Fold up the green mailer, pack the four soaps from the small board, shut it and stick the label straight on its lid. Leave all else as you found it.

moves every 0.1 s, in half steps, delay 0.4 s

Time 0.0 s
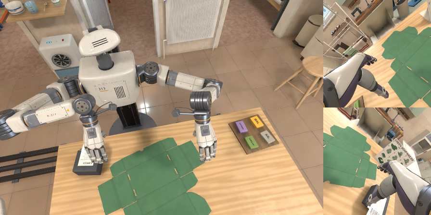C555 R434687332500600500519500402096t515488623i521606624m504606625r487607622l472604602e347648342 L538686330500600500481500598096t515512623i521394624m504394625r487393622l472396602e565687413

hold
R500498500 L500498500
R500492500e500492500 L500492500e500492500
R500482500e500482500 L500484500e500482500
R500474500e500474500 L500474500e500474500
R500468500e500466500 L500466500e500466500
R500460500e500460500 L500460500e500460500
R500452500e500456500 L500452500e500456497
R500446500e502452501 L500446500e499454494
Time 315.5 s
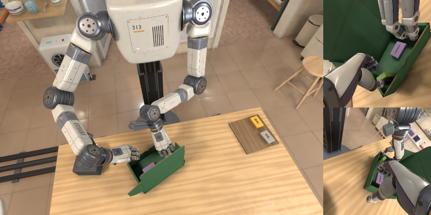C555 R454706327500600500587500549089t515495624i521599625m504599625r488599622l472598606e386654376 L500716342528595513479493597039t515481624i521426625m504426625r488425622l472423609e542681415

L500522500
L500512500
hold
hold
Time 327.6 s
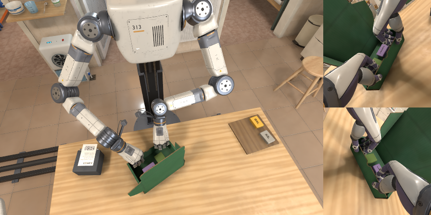C555 R465724332500600500592500462002t516537624i520556626m504552624r488549621l472551609e383664393 L492724350500600500497500600001t516462624i521442626m504449624r487451621l472449609e571667402

R522500528500502500500t499510497 L522500524500504500500
R530500537500504500500 L532502534500504500500
R535500543500504500500 L539502538500506500500
R540502547500504500500 L542500541500506500500
R542502548500506500500 L544502542500506500500e551486525
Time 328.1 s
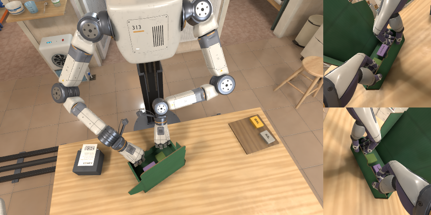C555 R468724335500600500592500461002t516537624i520556626m504552624r488549621l472551609e383665395 L494724352500600499499501600000t515462624i521442626m504450624r487451621l472450609e574667404

R540500547500506500500 L541502542502506501500
R539500546500506500500 L542500541503506500500
R535500543 L537500537501506498500
R530502534500502500500t498511497 L532502531500506500500
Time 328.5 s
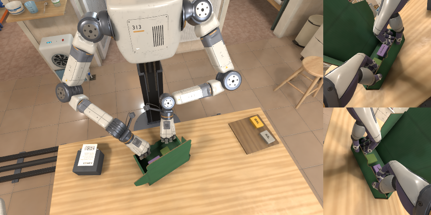C555 R475724344500600500590500457002t515537624i520556626m504552624r488549621l472551609e386669399 L502724361499600499502501600000t516461624i521442626m504450624r487452621l472450609e583665410

R524502528500502500500 L525502523
R516502519502502501500 L518502516
R511502513 L510502510500502500500
R505502506500500500500 L504500505
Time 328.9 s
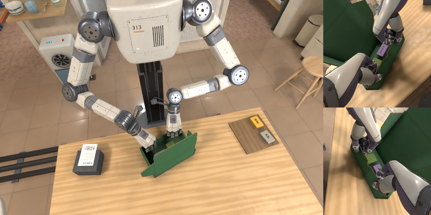C555 R482724353500600500589500454002t515537624i520556626m504552624r488549621l472551609e389674404 L510724368499600499506501600000t516461624i521442626m504450624r487452621l472450609e592662416

hold
L502502501
hold
hold
